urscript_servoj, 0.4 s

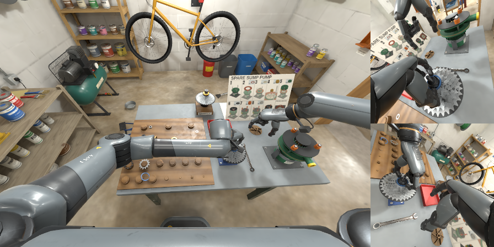R joints 58 100 -78 112 123 -36 -46, 504 -358 207, 0 -1 -100, 61 79 -1, 50, tips 16 1 124, 28 91 125, 6 44 75, -13 40 66. L joints 55 12 -78 91 32 -55 53, 450 -233 134, -12 -10 -99, -69 72 1, 21, tips 17 -20 108, 26 -71 109, 6 -45 64, -14 -43 56. Torso joints 797. Base. Head 0 50. Camera 127 -1 706, 64 0 -77, 0 -100 0
servoj([1.0187, 1.7461, -1.3532, 1.9588, 2.1496, -0.6276, -0.8071]) # right
rq_move(123) # right
set_thumb([0.016, 0.001, 0.124]) # right
set_index([0.028, 0.091, 0.125]) # right
set_middle([0.006, 0.044, 0.075]) # right
set_ring([-0.013, 0.040, 0.066]) # right
servoj([0.9601, 0.2019, -1.3660, 1.5914, 0.5664, -0.9608, 0.9311]) # left
rq_move(199) # left
set_thumb([0.017, -0.020, 0.108]) # left
set_index([0.026, -0.071, 0.109]) # left
set_middle([0.006, -0.045, 0.064]) # left
set_ring([-0.014, -0.043, 0.056]) # left
set_torso([0.797])
set_base([0.000, 0.000, 0.0000])
set_head([-0.0010, 0.8800])

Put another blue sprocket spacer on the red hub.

servoj([1.0187, 1.7456, -1.3530, 1.9579, 2.1503, -0.6283, -0.8076]) # right
set_thumb([0.017, 0.002, 0.124]) # right
servoj([0.9624, 0.1959, -1.3673, 1.5783, 0.5809, -0.9628, 0.9232]) # left
rq_move(191) # left
set_thumb([0.017, -0.018, 0.108]) # left
set_index([0.026, -0.074, 0.109]) # left
set_ring([-0.013, -0.042, 0.057]) # left
set_base([0.000, 0.000, 0.0002])
set_head([-0.0026, 0.8798])
